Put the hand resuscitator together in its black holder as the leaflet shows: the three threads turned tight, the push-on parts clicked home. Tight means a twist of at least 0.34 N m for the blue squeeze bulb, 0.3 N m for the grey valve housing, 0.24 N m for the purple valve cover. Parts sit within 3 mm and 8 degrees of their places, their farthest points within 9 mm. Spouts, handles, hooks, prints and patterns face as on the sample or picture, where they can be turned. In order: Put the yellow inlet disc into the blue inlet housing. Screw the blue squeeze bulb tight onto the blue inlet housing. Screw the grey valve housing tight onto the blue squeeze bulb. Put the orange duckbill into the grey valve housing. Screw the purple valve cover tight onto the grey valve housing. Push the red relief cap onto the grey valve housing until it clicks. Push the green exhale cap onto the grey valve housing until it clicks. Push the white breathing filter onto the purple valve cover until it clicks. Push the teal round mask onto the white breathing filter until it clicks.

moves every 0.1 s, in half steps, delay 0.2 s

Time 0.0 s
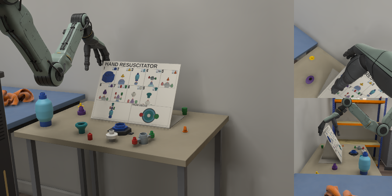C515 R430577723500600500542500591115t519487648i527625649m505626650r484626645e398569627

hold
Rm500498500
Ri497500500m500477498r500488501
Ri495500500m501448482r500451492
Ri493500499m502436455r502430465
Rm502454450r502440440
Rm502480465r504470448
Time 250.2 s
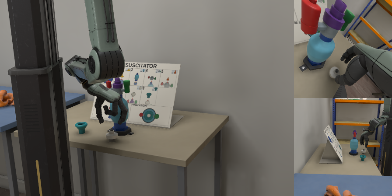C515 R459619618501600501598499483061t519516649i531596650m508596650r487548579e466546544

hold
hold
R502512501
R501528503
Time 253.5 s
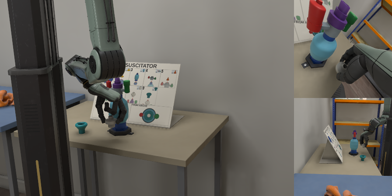C515 R460611619500600500600500497041t519526649i531585650m507586650r487550568e469545539

R512402503498476499500
R511408504498476499500
R511412513501474498500
R508418521501474498500
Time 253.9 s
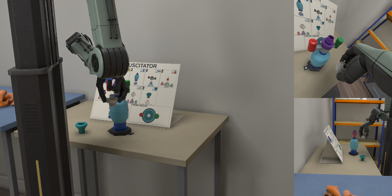C515 R462587619500600499598501518041t519526649i531585650m507586650r487552567e471543534

R508426533500470500500
R507434544500466500500
R506448552501464498500
R505462559501464498500
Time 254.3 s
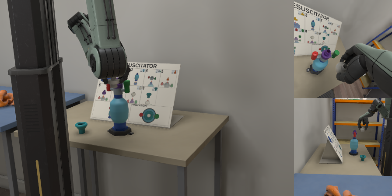C515 R464570626499600499592501540041t519526649i531585650m507586650r487552567e467544536

R504476560501464498500
R503486562503466499500
R502506552502472501500
R501522538502478501500
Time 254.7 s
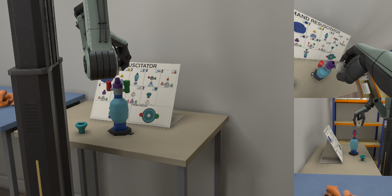C515 R465564639500600499577500563041t519526649i531585650m507586650r487552567e461546543

R499520521
hold
hold
hold
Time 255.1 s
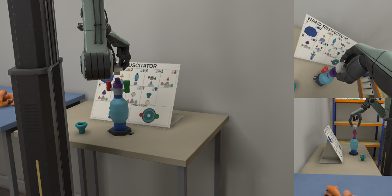C515 R465567645500600500571500571041t519526649i531585650m507586650r487552567e459547544

R500502500500498500500
R500506500
R500508500
R500510500
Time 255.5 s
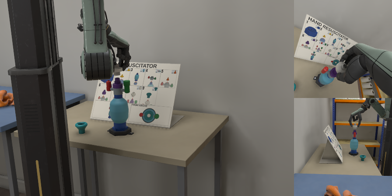C515 R465568645500600500570500571041t519526649i531585650m507586650r487552567e459547543

R500512500
R500512500t501532491
R500510500
R501510498
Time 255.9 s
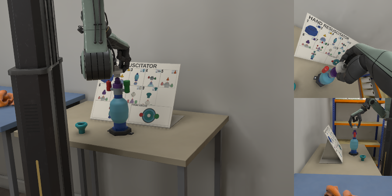C515 R465570645500600500570500571040t519526649i531585650m507586650r487552567e460546542

R501510498
R500510500
R500510500
R500510500
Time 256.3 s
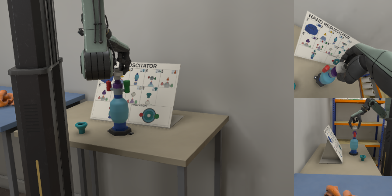C515 R465573645500600500570500571040t518526649i531585650m507586650r487552567e460546541

R500510500
R500510500
R500514500
R500518500498500499500
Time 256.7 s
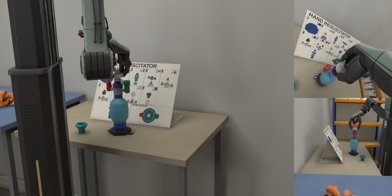C515 R465574645500600500570500571040t518526649i531585650m507586650r487552567e460546540

R500520500
R501524498t504532491
R501530498
R501534498
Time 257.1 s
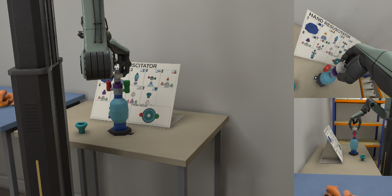C515 R465575645501600500570499571040t518526648i531585650m507586650r487552567e460546540

R500498500
R501496498497500501500
hold
R500498500
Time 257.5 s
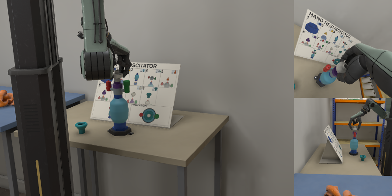C515 R465574645501600500570500571040t518525649i531584650m507586650r487552567e460546540

hold
hold
R500498500t502522495i499490498m500490497
Rt500505499i500498499m500497499
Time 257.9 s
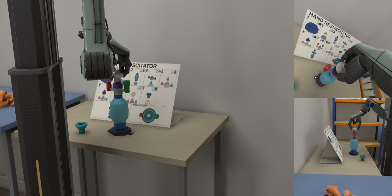C515 R465575645501600500570500571040t518525649i531584650m507586650r487552567e460546540

Rt500499500i500501500m500501500
hold
Rt500499500i499501500m500501500
hold
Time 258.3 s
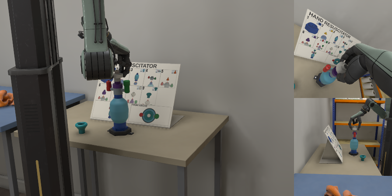C515 R465575645500600500570500571044t518523649i531586650m507587650r487552567e460546540

Rt500497500i500503500m500503500
Rt501494500i500508500m500508500r500498504
Rt501495500i500508500m501508500r500497507
Rt501498500i500504500m501503500r500497508
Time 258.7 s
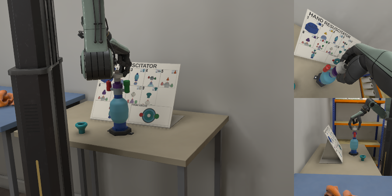C515 R465574645500600500570500571048t518521649i531588650m507589650r487552568e460546540

R500498500r500499507
R500484500r500499505
R500466500500498500500i500501500
R495456501500492500500t500496500i500504500m500504500r500500502
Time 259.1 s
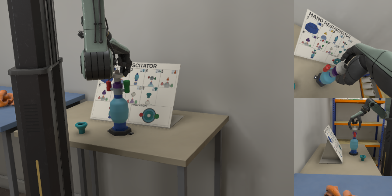C515 R465573645500600500570500571057t519518649i531594650m508594650r487549578e460546541

R487456506500484500500t500495500i500505500m500505500
R472472516498474499500i500504500
R455496525498468499500
R443520526499464502500
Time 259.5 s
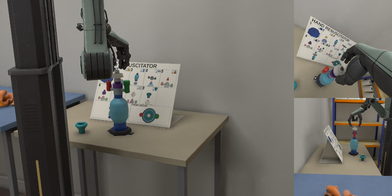C515 R462564646501600500561500579065t519514649i531599650m508599650r487549580e459547545

R437538523501464503500
R436554513502466501500
R438566503502466501500
R443572494501468503500
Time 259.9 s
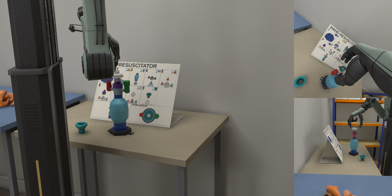C515 R450570651501600499541500591066t519513649i531599650m508599650r487549580e461547545

R448574490501468503500
R450576487501468503500
R453572486501468503500
R457570486502466501500
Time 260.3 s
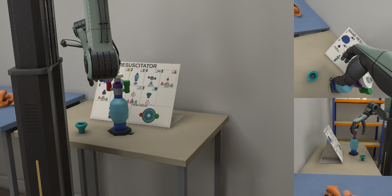C515 R438586650501600499517500599067t519513649i531599650m508599650r487549580e465546540

R459566490502464501500
R463562492499464502500
R467560492499464502500
R474562494501464503500
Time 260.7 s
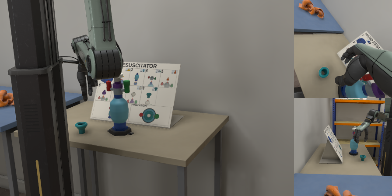C515 R428600648501600500490500600067t519513649i531599650m508599650r487549580e466545538

R477560496501466503500
R485552498501472503500
R494540499501478503500
R499524497500488500500
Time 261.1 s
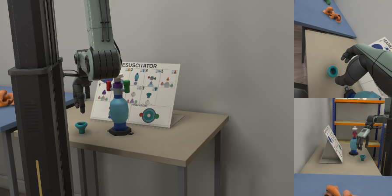C515 R422613647501600500464500593067t519513649i531599650m508599650r487549580e464546540

R501508498500496500500
hold
R500500500
hold
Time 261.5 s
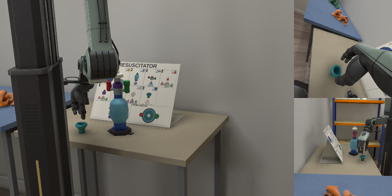C515 R422617647500600500457500590067t519513649i531599650m508599650r487549580e463546540

R500512500
R500526500500502500500
R500536500
R499540502
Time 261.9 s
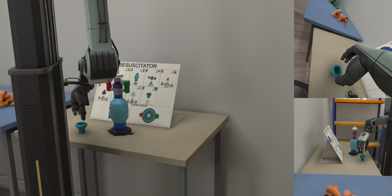C515 R422621647500600500458500591067t519513649i531599650m508599650r487549580e463546541

R500538500
R500528500
R500516500
hold
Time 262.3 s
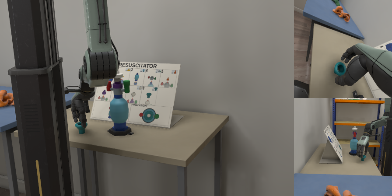C515 R422628647500600500458500591067t519513649i531599650m508599650r487549580e462546542

hold
Rt500502500i500499500m500499500
Rt500506500i500495500m500496500
Rt500509500i500492500m500492500
Rt500511500i500490500m500490500
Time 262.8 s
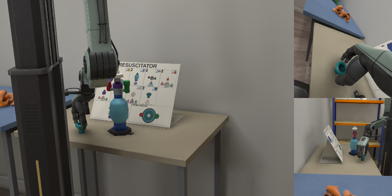C515 R422629647500600500458500591063t519515649i531598650m508598650r487549580e462546543

Rt500510500i500490500m500489500
Rt501504499i500498499m500498499
Rt502516497i499494499m500494498r500500497
Rt503528493i498489497m500490496r500500496
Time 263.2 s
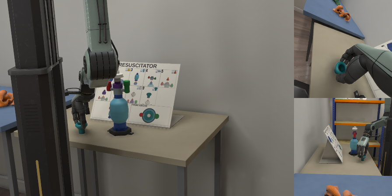C515 R422629647500600500458500591049t519521649i531589650m508590650r487549580e462546543

Rt502530492i498486497m500487496
Rt502531492i498482497m500484496r500500497
Rr500500497
Rr500500497
